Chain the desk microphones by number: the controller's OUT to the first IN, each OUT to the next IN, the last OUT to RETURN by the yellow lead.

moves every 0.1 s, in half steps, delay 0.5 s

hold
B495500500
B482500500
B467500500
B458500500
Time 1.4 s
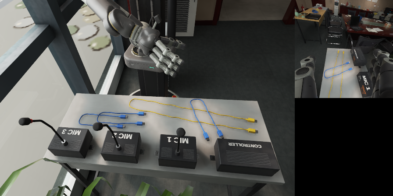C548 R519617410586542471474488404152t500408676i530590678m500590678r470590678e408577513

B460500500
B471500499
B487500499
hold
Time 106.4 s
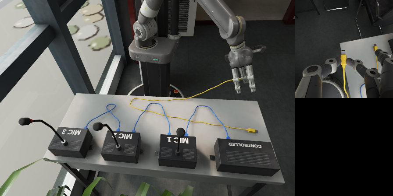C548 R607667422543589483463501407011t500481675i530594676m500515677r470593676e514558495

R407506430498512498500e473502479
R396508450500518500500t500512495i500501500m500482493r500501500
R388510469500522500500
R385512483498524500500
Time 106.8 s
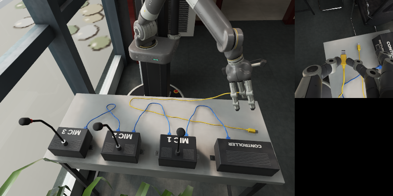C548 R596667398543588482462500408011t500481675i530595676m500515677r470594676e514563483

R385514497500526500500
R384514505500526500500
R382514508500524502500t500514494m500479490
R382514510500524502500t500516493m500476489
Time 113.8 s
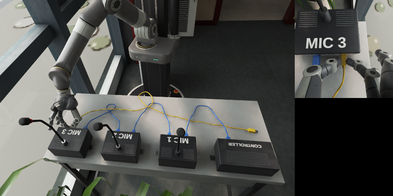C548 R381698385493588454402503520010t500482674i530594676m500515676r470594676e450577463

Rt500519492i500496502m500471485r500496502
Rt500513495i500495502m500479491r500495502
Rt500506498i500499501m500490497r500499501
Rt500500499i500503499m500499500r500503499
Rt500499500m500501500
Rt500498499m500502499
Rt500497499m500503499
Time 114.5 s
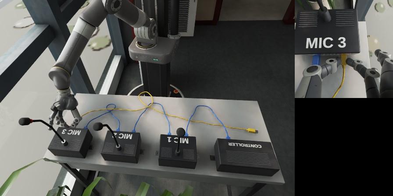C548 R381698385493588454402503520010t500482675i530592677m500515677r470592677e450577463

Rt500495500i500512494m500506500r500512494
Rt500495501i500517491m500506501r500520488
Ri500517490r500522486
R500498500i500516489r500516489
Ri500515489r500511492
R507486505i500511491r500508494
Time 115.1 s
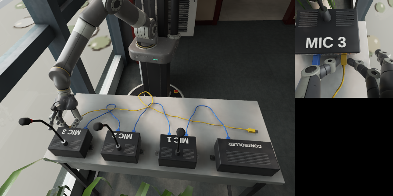C548 R381698385493588454402503520018t500478674i530594677m500519677r470594677e450577463

R518468514i500507494
R547460527500496500500
R581468539500492498500r500501499
R600482543500488498500
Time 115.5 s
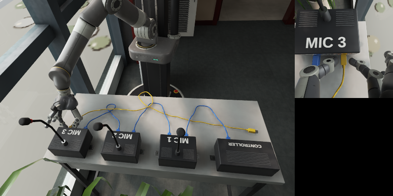C548 R381698385493588454402503520026t500474675i530618663m500524678r470619661e450577463

R606492542502484498500
R607500540502480498500
R609502538502478498500r500502498
R609500536502478498500
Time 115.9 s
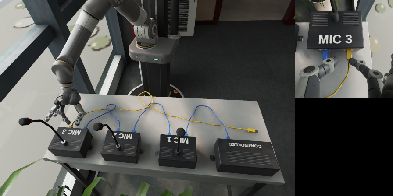C548 R388691389494588453402503518027t500474675i530624657m500524678r470624657e454572468

R610500530502480496500
R614502525502480496500
R613502521502480498500
R614500515502480498500
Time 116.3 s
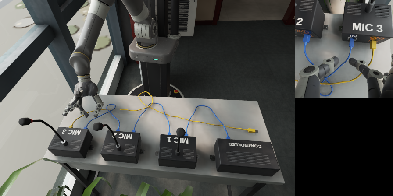C548 R412690399500588453400503506027t500474675i530624657m500524678r470623658e462561480

R612500509502480496500
R612500507502480496500
R614500507502478498500
R616500507500478498500
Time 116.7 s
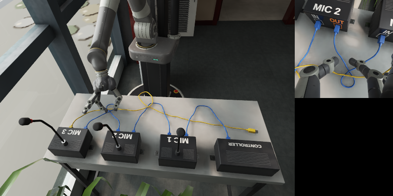C548 R436690405508588454401504490027t500474675i530624657m500524678r470623659e468556490

R614502507500480496500
R613500505502480498500
R615500505502480498500
R616500507502480498500
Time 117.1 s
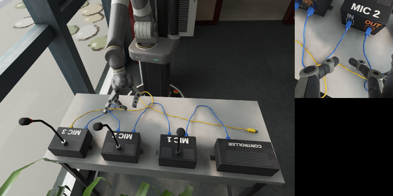C548 R461690408516588456403506476027t500474675i530624657m500524678r470623659e474553496

R614500507502480496500
R613498505500480498500
R613498505500480498500
R614498507502480498500
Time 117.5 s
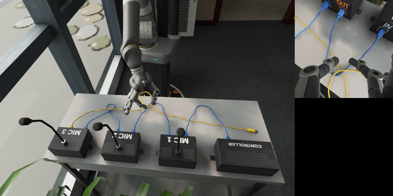C548 R487690410524588460408507461027t500474675i530624657m500524678r470623659e479552499

R613500505502480498500
R613500505502480498500e534508482
R616498507502480496500e536510482
R615496505500480496500
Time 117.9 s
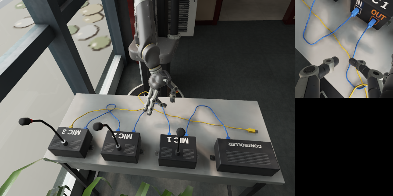C548 R512690411530589465415508448027t500474675i530624657m500524678r470623659e484552498

R613498501500480498500
R612498497502480498500
R614498495502480498500
R613496489500480498500
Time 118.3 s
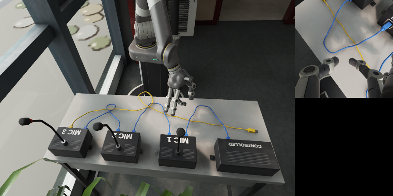C548 R538690413536589471424510436027t500474675i530624657m500524678r470623659e490553494

R613494487500482498500
R613494483502482498500
R612496479502480498500
R612500475500480498500
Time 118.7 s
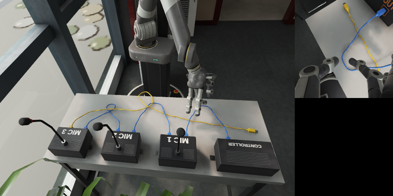C548 R563690414541588478435512425027t500474675i530624657m500524678r470623659e499557489

R612506473500480498500
R590516478500484498500
R560526481500488498500
R529518489
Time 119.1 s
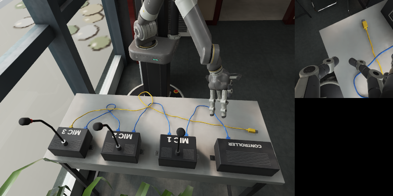C548 R588689411544589485447513416027t500474675i530624657m500524678r470623659e511563482

R507506495500498496500
hold
hold
R519502490
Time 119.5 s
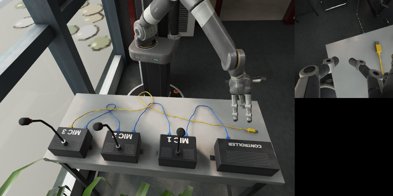C548 R611693406546589493460514409027t500474675i530624657m500524678r470623659e526576472

R538502480
R553506472
R559510467
R547520472
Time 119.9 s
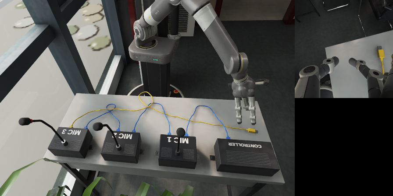C548 R612693405547588493461514409027t500474675i530624657m500524678r470623659e526577471

R528530483
R511526493
R504516500
R500510502
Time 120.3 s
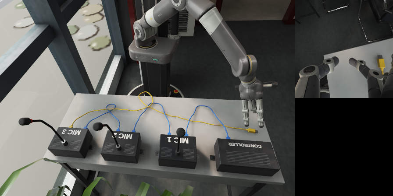C548 R622694400547588494461514409027t500474675i530624657m500524678r470623659e530582469

R500508504r500502498
R501506512502500500500r500502498
R505506524
R508504537r500502498
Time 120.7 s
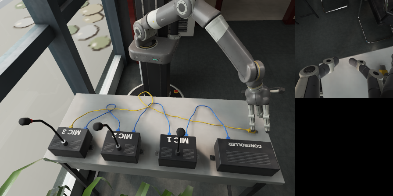C548 R627699397547588493461514409027t500474675i530624657m500524678r470624658e536590465

R511502547
R514502551r500501498
R514502549
R511502539
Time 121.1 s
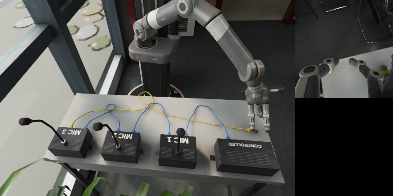C548 R628700399546588492460512409027t500474675i530624657m500524678r470626656e537590466

R507500529r500499500
R502496516r500499500
R501490506r500499500
R500480500r500501498
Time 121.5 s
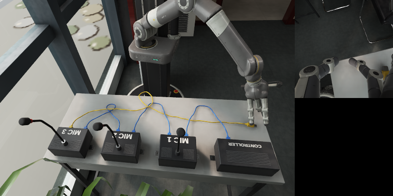C548 R630700408546588492461513409027t500474675i530624657m500524678r470628654e538586471

R495472494r500502497
R473470477500498498500r500505496e484486498
R449476456496494500500e470486487
R431486440494488501500e458490471
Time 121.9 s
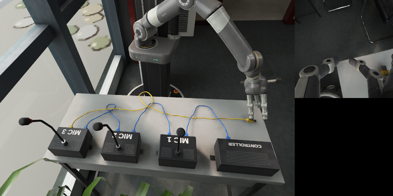C548 R631699413546588492461513409027t500474675i530624657m500524678r470624657e538584474

R420498431490482501500r500503497
R415506427488480501500
R420510431488480501500
R437516447490482501500
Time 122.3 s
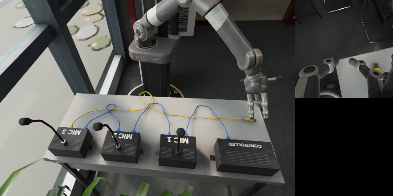C548 R628694410547588492462513409027t500474675i530624657m500524678r470622659e536581474

R460522466492488501500
R482516486
hold
R500498500500500500500
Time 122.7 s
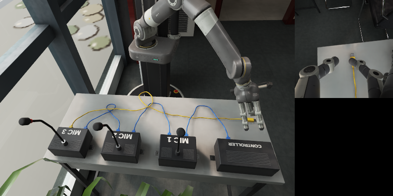C548 R611694395547588492474505404027t500474675i530624657m500524678r470623658e526580467

hold
R502502500500502500500
R516510502500510500500
R529518505500518500500
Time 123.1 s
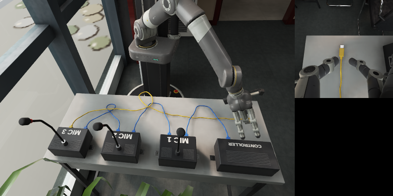C548 R603697388547588491481500402027t500474675i530624657m500524678r470623659e521582461

R531526505500518502500
R523530503500512502500
R512526501498506500500
R504518502
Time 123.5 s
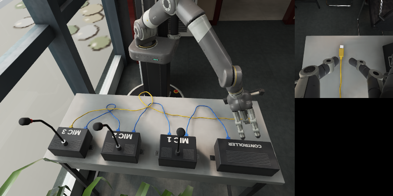C548 R604697388547588490480500402027t500474675i530624657m500524678r470623659e521582461

hold
R498502500t500499501
hold
hold
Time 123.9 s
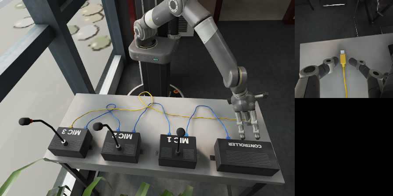C548 R610703389545588486469500405027t500474675i530624657m500524678r470623659e527585462

Rt500507500m500493500r500502498
R500504500t500502499m500496499
Rt500512496i500496504m500482494r500499501
Rt500523491i500494505m500468485r500496503
Rt500529486i500493506m500461477r500493506
Ri500492506m500464479r500492506
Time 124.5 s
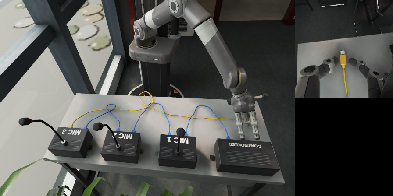C548 R610705389546588485469500405027t500474676i530624657m500524678r470623659e528586462

Rt500527487i500492506m500463479r500492506
Ri500492506r500492506
Ri500492505r500492505
Ri500492505r500494504
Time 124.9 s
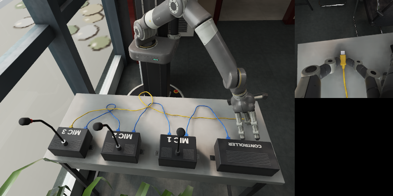C548 R610705389546588485469500405011t500480674i530620661m500514675r470619662e528586462

R500502502i500492505r500496503
Ri500492505r500493504
Ri500492504r500495503
Ri500516489r500514489
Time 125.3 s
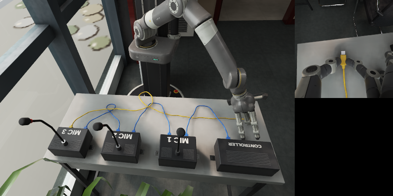C548 R610705389545588485469500405010t500481674i530612667m500514675r470613667e528586462

Ri500517489r500516487
Ri500517489r500516487
Ri500514489
Rr500501499
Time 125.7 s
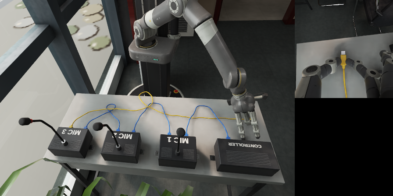C548 R610705389545588484469499405010t500481674i530603673m500514675r470611668e528586462

hold
Rr500498502
hold
hold
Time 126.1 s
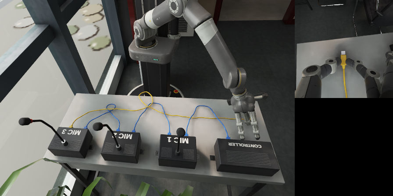C548 R610705389545588484469499405010t500481674i530616664m500515675r470624657e528586462

hold
R500494502502500500500
R500484500
R498464496504500502500
R495452494506502503500
R495456489507520505500
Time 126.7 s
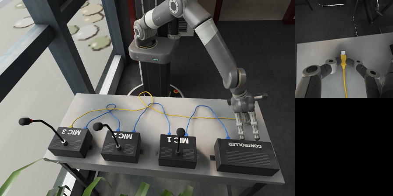C548 R610705389545588485469500405010t500481674i530626656m500515675r470625657e528586462

R492470487509538505500
R492478485507548505500
R488486481505552507500
R488492479503552508500
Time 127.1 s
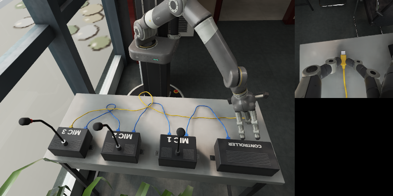C548 R609701389545588487469501405010t500481674i530626656m500514675r470625657e528585463

R488498479501552506500
R488500479498552504500
R488502479496552502500
R490508479494552503500
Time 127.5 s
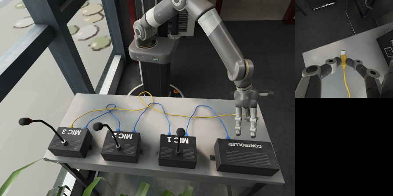C548 R608694386538591482447505415010t500481674i530626656m500514675r470625657e533582469

R489510477492550501500
R493512479490550501500
R493512479490552499500
R497514478492552499500
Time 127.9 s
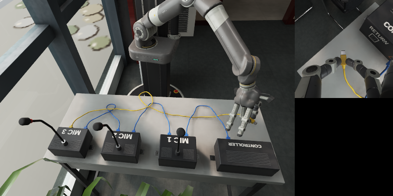C548 R604693381525592471418504443010t500481674i530626656m500514675r470625657e542585477

R497514476492550499500
R500512480494540499500
R501508488496528498500
R497502494496514498500
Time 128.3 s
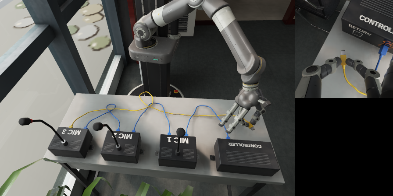C548 R602695375511591460402502478010t500481674i530626656m500514675r470625657e554592484

hold
hold
R500500500
hold
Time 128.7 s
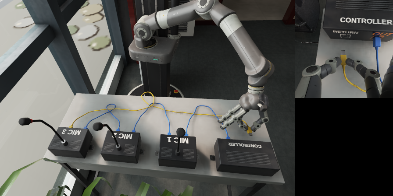C548 R601697371497589454401504514010t500481674i530626656m500514675r470625657e563605488

R500500500
R500500500500502500500
hold
hold
hold
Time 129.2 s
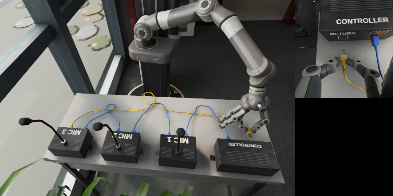C548 R601698370494588452402505520010t500481674i530626656m500514675r470625657e564608488

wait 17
R497500488502500502500
R493500477
R492500469
R495498470500500500500
R495498474
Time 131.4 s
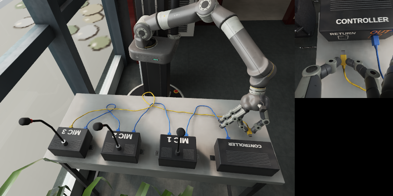C548 R601698370494588452402505521010t500481674i530626656m500514675r470625657e565608488

R495502478
R496500482
R498498486
R499498490
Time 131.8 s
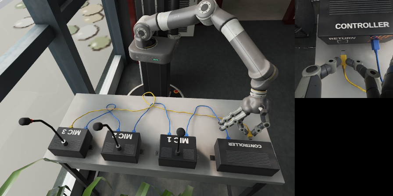C548 R600698365493588453402503521010t500481674i530626656m500514675r470625657e564610484

R499500490
R499500492
R497500492
R497500494
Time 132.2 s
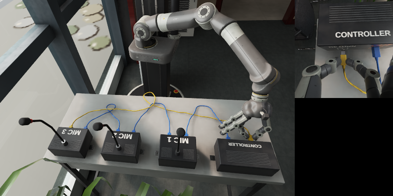C548 R599698360493588453402503521010t500481674i530626656m500514675r470625657e562613479

hold
hold
R497502492
R496502486
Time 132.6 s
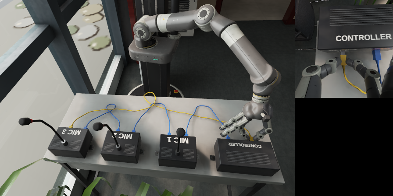C548 R599698359493588454402503521010t500481674i530626656m500515675r470625657e562614477

R496504482
R496504480
R494504479
R494506479
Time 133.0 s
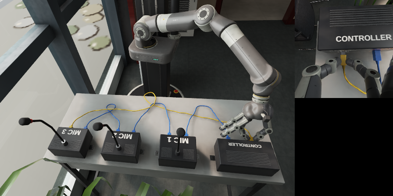C548 R599698358493588454402503521010t500481674i530626656m500515675r470625657e562614477

R496506484
hold
R495504491
R496502496
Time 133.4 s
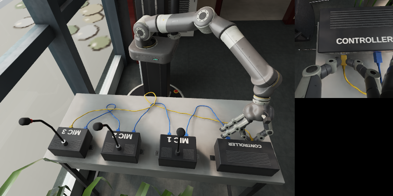C548 R599698356493588454402503521010t500482674i530626656m500515675r470625657e561616475

R498500500
R498500502
hold
hold
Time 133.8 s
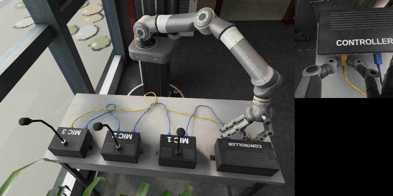C548 R599698356493588454402503521010t500482674i530626656m500515675r470625657e560617474

hold
Rt500514494m500480491
Rt500501500m500499500
Rt500499500m500501500
Rt500498500m500502500
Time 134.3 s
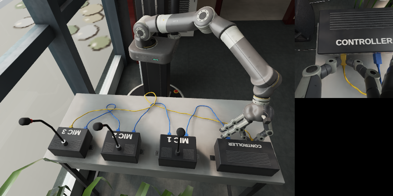C548 R599698356493588453402503521010t500481674i530626656m500515675r470625657e561615475

Rt500498500m500502500
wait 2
Rt500499499
hold
R500498500
R498488504
